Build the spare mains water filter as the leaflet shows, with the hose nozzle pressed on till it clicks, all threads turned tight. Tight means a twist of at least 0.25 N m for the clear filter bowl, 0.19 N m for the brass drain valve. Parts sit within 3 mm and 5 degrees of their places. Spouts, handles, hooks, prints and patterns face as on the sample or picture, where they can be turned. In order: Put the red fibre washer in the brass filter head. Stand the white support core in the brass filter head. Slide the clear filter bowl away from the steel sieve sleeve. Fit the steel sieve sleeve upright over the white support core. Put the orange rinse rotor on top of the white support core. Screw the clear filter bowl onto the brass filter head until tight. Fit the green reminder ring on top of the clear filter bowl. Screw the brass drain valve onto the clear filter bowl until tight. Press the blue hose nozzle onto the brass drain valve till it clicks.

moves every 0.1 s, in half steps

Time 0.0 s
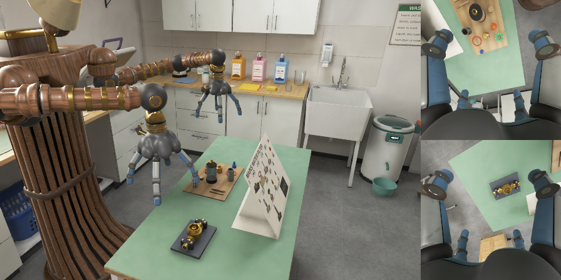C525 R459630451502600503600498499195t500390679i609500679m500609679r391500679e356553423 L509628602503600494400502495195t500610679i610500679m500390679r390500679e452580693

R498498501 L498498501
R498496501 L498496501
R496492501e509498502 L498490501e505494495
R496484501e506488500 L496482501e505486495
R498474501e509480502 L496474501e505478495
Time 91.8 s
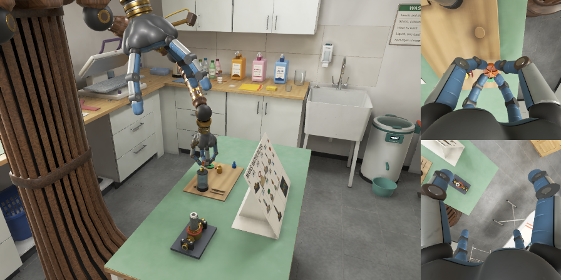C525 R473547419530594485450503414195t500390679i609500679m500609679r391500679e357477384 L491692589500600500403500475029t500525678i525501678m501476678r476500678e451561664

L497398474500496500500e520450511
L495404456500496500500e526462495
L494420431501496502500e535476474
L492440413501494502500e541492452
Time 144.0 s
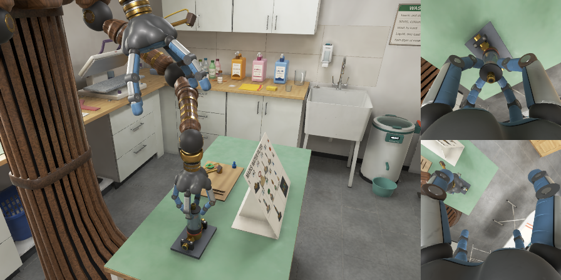C525 R473547419530594485450503414195t500390679i609500679m500609679r391500679e357476384 L482671464500600500596500471047t500533678i533497678m497466678r466501678e462568562

L499494502500520500500i482504492r522496490e500488485
L499494502499520498500
L499496502499516498500i482505492m506519492
L499494502500510500500
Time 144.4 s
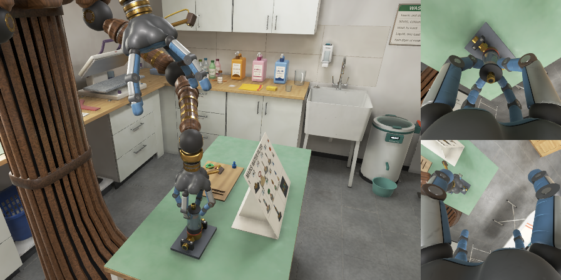C525 R473547419530594485450503414195t500390679i609500679m500609679r391500679e358476384 L482671464500600500592500460047t500533678i533497678m497466678r466501679e463567562

L499494502500510500500
L499496502500510500500i482507492m507519491r522494489
L499496502499510498500
L497498503500498500500
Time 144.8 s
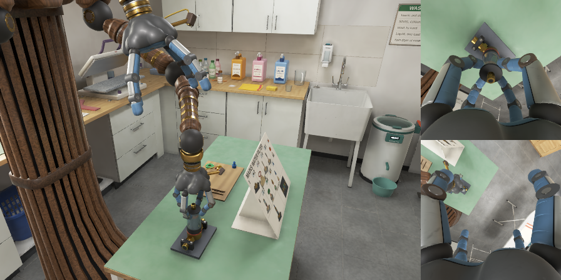C525 R473547419530594485450503414195t500390679i609500679m500609679r391500679e357476384 L482671464500600500590500456047t500533678i533497678m497466678r466501679e463567562

Lm508519491r522493489
L499498504500502500500
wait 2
Lt500492497i488504495m504513495r515496494
Lt500498499i497501499m501503499r504499499
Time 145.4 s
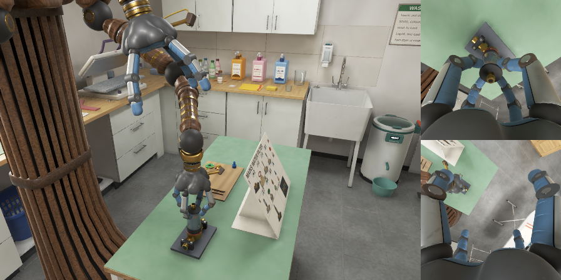C525 R473547419530594485450503414195t500390679i609500679m500609679r391500679e357476384 L482671464500600500591500459048t500533678i533498678m498466678r466500679e463567562

L499496502t500501500i501500500m500499500r499500500
Lt500501500i501500500m500499500r499500500
Lt500502500i502501500m501498500r499499500
Lt500502500i502501500m501498500r498499500
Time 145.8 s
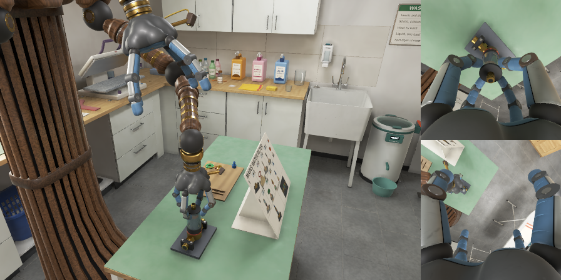C525 R473547419530594485450503414195t500390679i609500679m500609679r391500679e358476384 L483671464500600500591500458053t500536678i536497679m497463679r464501679e463567562

Lt500505500i506502500m502495500r494499500
L497498505t500505500m502495500
hold
Lt500502501i502501500m501498500
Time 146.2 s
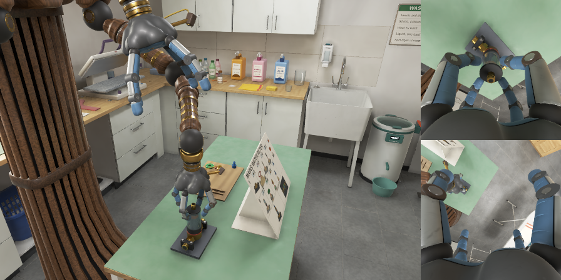C525 R473547419530594485450503414195t500390679i609500679m500609679r391500679e357476384 L482671464500600500591500458063t500541679i541499679m499458679r458500679e463567562

hold
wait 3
L499490502
L499472502
L500450508499500498500
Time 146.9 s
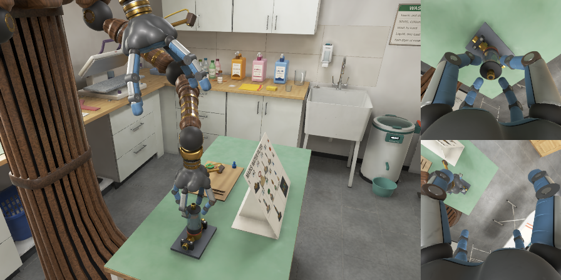C525 R473547419530594485450503414195t500390679i609500679m500609679r391500679e357476384 L482667464500600500591500458063t500541679i541499679m500458679r458500679e463566562

L500428523497500497500
L502424545494498491500e536476565
L506456577489494482500e532492599
L508492599485492475500
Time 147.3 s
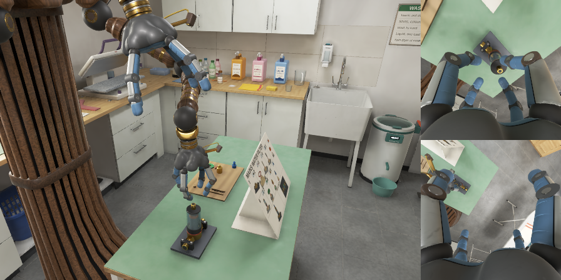C525 R473547419531594485450503414195t500390679i609500679m500609679r391500679e358476384 L484656476511599494591487461063t500541679i541500679m500458679r458500679e471562579

L505516606483492474500
L505526604483492474500
L504530602483492474500
L504532602483490474500
